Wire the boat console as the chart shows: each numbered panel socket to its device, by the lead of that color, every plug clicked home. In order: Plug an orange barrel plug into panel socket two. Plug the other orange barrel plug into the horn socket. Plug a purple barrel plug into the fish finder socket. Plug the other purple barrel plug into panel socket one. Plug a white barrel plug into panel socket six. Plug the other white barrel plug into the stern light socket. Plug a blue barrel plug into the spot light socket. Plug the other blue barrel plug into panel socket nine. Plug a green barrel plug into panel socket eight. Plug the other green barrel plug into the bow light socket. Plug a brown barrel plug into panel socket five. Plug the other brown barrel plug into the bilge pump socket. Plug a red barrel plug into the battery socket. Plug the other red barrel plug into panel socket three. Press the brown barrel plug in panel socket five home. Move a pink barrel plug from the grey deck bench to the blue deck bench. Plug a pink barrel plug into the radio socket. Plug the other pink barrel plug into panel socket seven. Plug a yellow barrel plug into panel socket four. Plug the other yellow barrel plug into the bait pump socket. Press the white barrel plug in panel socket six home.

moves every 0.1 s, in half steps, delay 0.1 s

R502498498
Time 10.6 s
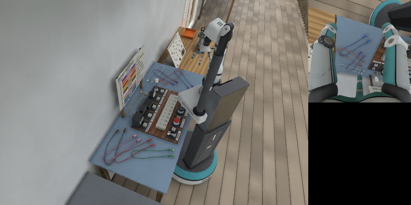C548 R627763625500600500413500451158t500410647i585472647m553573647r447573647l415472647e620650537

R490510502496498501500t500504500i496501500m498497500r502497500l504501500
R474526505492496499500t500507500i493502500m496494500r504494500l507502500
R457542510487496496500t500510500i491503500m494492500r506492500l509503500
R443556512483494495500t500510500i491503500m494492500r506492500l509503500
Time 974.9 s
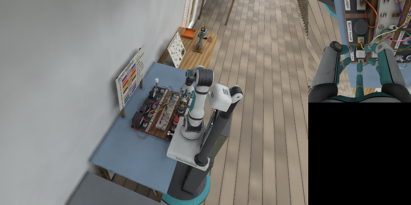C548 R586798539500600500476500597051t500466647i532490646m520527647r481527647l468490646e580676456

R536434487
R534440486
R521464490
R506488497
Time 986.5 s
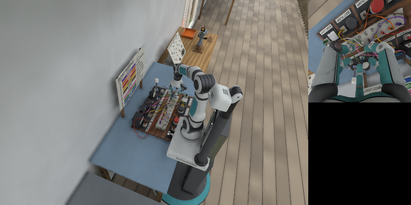C548 R558783533500600500404500528052t500466647i532490646m520527647r480527646l468490646e578675445

done
